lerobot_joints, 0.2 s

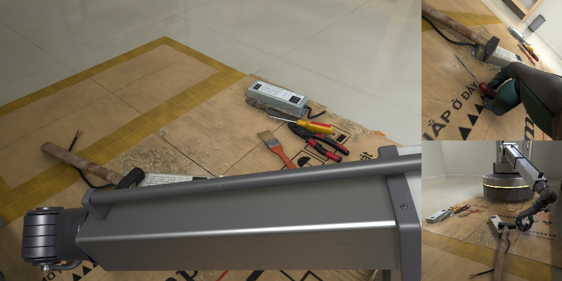R joints -33 68 327 145 84 -56, 724 302 22, 7 0 -100, 15 -99 1, 29, tips 15 27 122, 21 66 123, 4 74 123, -12 56 119, -28 66 108. Torso joints 10. Camera 325 434 655, 51 -53 -68, -72 -69 0
{"j1.pos": -33.0, "j2.pos": 68.4, "j3.pos": 327.0, "j4.pos": 144.6, "j5.pos": 84.1, "j6.pos": -55.7, "grip.pos": 31, "thumb_x.pos": 15.1, "thumb_y.pos": 26.5, "thumb_z.pos": 121.8, "index_x.pos": 20.9, "index_y.pos": 66.2, "index_z.pos": 123.3, "middle_x.pos": 4.5, "middle_y.pos": 73.9, "middle_z.pos": 123.3, "ring_x.pos": -12.4, "ring_y.pos": 55.5, "ring_z.pos": 119.1, "little_x.pos": -27.7, "little_y.pos": 66.2, "little_z.pos": 107.9, "t1.pos": 10.3}

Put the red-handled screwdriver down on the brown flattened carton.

{"j1.pos": -33.0, "j2.pos": 68.3, "j3.pos": 327.2, "j4.pos": 144.9, "j5.pos": 83.8, "j6.pos": -55.6, "grip.pos": 28, "thumb_x.pos": 15.1, "thumb_y.pos": 27.2, "thumb_z.pos": 121.4, "index_x.pos": 20.8, "index_y.pos": 65.8, "index_z.pos": 123.7, "middle_x.pos": 4.4, "middle_y.pos": 68.0, "middle_z.pos": 122.7, "ring_x.pos": -12.4, "ring_y.pos": 56.5, "ring_z.pos": 119.1, "little_x.pos": -27.7, "little_y.pos": 60.6, "little_z.pos": 107.9, "t1.pos": 10.1}
